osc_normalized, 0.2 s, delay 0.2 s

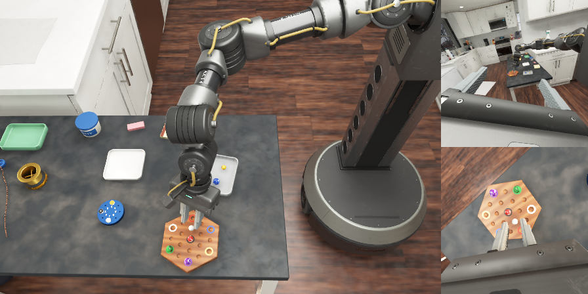R 460 -707 56, 30 -15 -94, -44 -90 0, 25. L 459 36 413, -7 -99 -7, -91 10 -41, 110. Camera 799 -595 875, -56 -5 -83, -3 100 -4

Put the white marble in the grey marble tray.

[0.018, -0.009, -0.056, 0.000, 0.000, 0.000, 0.55, 0.000, 0.000, 0.000, 0.000, 0.000, 0.000, -1.00]
